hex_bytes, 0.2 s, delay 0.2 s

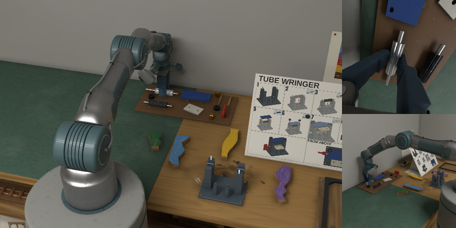R -73 1217 1699, 0 100 -1, -28 -1 -96, 24. Base. Camera 1238, -2 62 79, 100 3 0

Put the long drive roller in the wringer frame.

80B805755800800800DA1800800800
